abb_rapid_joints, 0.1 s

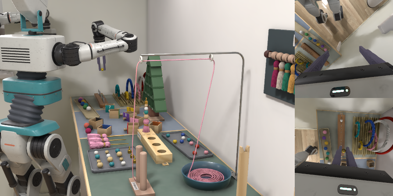R joints 100 43 -79 106 -88 97 35, 479 -174 221, 21 4 -98, 46 -89 6, 17. L joints 127 40 -102 100 -61 98 -121, 420 180 289, 0 0 -100, 0 100 0, 128. Torso joints 334. Base. Camera -1427 -1182 548, 91 34 -23, 35 -94 0
T_ROB_R: MoveAbsJ [99.5,43.1,-79.4,106.1,-88.3,97.1,35.3], vmax, fine, tool0;
T_ROB_R: g_MoveTo 17.1;
T_ROB_L: MoveAbsJ [126.6,40.0,-101.5,100.0,-60.6,97.6,-120.8], vmax, fine, tool0;
T_ROB_L: g_MoveTo 128.0;
Set_torso [334.3];
Set_base [0.0,0.0,0.0];

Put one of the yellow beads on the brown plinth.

T_ROB_R: MoveAbsJ [94.3,40.0,-81.2,101.7,-93.3,90.3,30.9], vmax, fine, tool0;
T_ROB_R: g_MoveTo 11.2;
Set_base [-0.1,0.0,0.0];
